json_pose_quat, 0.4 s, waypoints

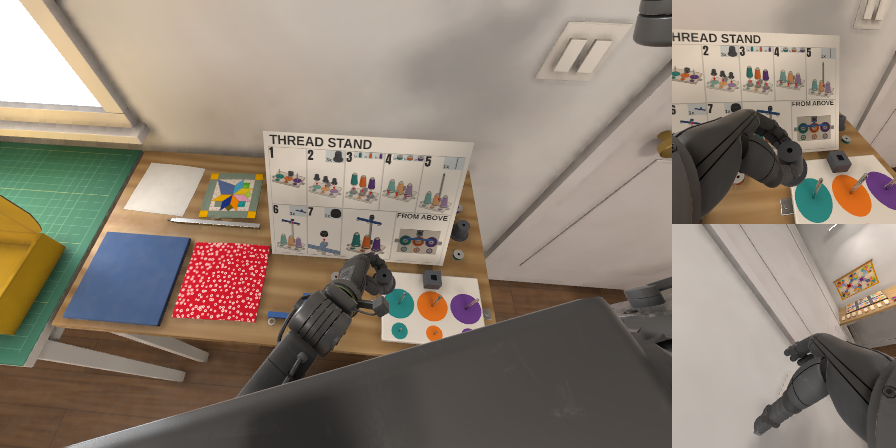R 428 -451 588, 94 -25 -22, -26 -97 0, 81, tips 13 -10 103, 18 89 104, 3 90 105, -11 90 102, -24 88 86. L 304 -161 134, -7 -66 -74, -99 12 -1, 26, tips 13 -21 104, 20 -59 105, 5 -59 105, -9 -35 47, -18 -35 43. Base. Head -15 59. Camera 117 -19 703, 49 -13 -86, -25 -97 0
{"right": {"position": [0.428, -0.451, 0.588], "rotation": [0.081, 0.776, -0.103, 0.617], "gripper": 0.081, "thumb": [0.013, -0.010, 0.103], "index": [0.018, 0.089, 0.104], "middle": [0.003, 0.090, 0.105], "ring": [-0.011, 0.090, 0.102], "little": [-0.024, 0.088, 0.086]}, "left": {"position": [0.304, -0.161, 0.134], "rotation": [0.264, 0.619, -0.699, 0.241], "gripper": 0.026, "thumb": [0.013, -0.021, 0.104], "index": [0.020, -0.059, 0.105], "middle": [0.005, -0.059, 0.105], "ring": [-0.009, -0.035, 0.047], "little": [-0.018, -0.035, 0.043]}, "base": [0.000, 0.000, 0.000], "head": [-0.256, 1.033]}

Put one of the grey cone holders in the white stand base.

{"right": {"rotation": [0.081, 0.775, -0.102, 0.618]}, "left": {"position": [0.276, -0.202, 0.129], "rotation": [0.268, 0.574, -0.745, 0.211], "gripper": 0.011, "thumb": [0.015, -0.046, 0.095], "index": [0.018, -0.046, 0.102], "middle": [0.005, -0.047, 0.100], "little": [-0.018, -0.036, 0.043]}}
